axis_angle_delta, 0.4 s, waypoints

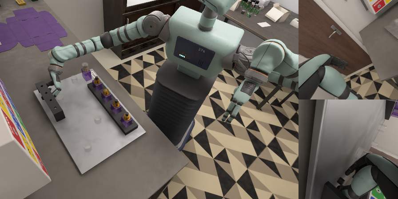R 593 -516 26, 83 -26 -49, 19 96 -19, 17, tips 13 18 104, 13 60 105, 5 36 63. L 414 227 310, 0 0 -100, -100 0 0, 81, tips 13 10 103, 18 -89 104, 3 -90 105. Base. Camera 905 119 784, -60 -22 -77, -49 86 14

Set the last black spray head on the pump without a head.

right position: 1.1 -0.3 -0.2; rotation: 0.01 0.72 -0.70 0.5; gripper: 1.7; thumb: 0.0 0.0 0.0; index: 0.0 0.0 0.0; middle: 0.0 0.0 0.0
left position: 0.0 0.0 0.0; rotation: 0.61 0.79 -0.02 0.3
base: 0.0 0.0 0.0
